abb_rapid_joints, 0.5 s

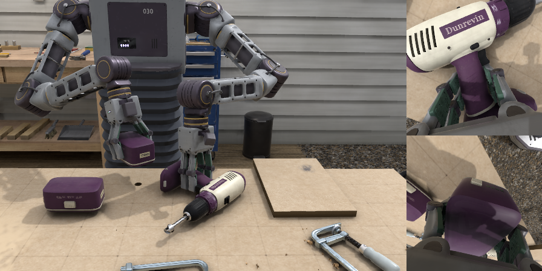R joints 40 16 -51 104 -146 93 20, 565 35 915, 32 23 -92, -60 80 -2, 79. L joints 50 39 -56 92 51 -88 86, 637 212 860, 20 2 -98, 68 -72 13, 45. Torso joints 365. Camera 1510 198 1324, -93 3 -36, 3 100 2
T_ROB_R: MoveAbsJ [40.0,16.2,-50.8,103.8,-145.8,92.6,20.1], vmax, fine, tool0;
T_ROB_R: g_MoveTo 79.2;
T_ROB_L: MoveAbsJ [49.5,38.9,-56.3,92.5,50.9,-87.9,86.4], vmax, fine, tool0;
T_ROB_L: g_MoveTo 45.2;
Set_torso [365.3];

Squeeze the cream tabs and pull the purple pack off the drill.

T_ROB_R: MoveAbsJ [41.4,17.6,-57.1,99.7,-146.4,88.5,31.2], vmax, fine, tool0;
T_ROB_R: g_MoveTo 70.0;
T_ROB_L: MoveAbsJ [49.1,39.4,-56.0,93.2,50.8,-87.3,86.8], vmax, fine, tool0;
T_ROB_L: g_MoveTo 36.7;
